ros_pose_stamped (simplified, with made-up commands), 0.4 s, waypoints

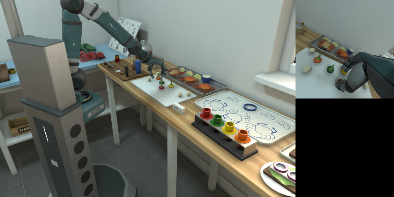R 460 -223 91, 18 5 -98, 74 -67 10, 40, tips 15 19 124, 24 74 126, 6 74 125. Base. Camera -632 -863 605, 74 48 -46, 53 -85 -4
pose: {position: {x: 0.4598, y: -0.2230, z: 0.0911}, orientation: {x: 0.909, y: 0.406, z: 0.091, w: 0.014}}
gripper: {position: 0.0396}
thumb: {thumb_x: 0.0149, thumb_y: 0.0194, thumb_z: 0.1241}
index: {index_x: 0.0235, index_y: 0.0740, index_z: 0.1255}
middle: {middle_x: 0.0065, middle_y: 0.0739, middle_z: 0.1253}
base: {forward: 0.0000, left: 0.0000, turn_left: 0.000}

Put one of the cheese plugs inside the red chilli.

pose: {position: {x: 0.5196, y: -0.1296, z: 0.0707}, orientation: {x: 0.807, y: 0.591, z: 0.002, w: 0.001}}
thumb: {thumb_x: 0.0148, thumb_y: 0.0195, thumb_z: 0.1241}
index: {index_x: 0.0235, index_y: 0.0739, index_z: 0.1255}
middle: {middle_x: 0.0064, middle_y: 0.0740, middle_z: 0.1253}
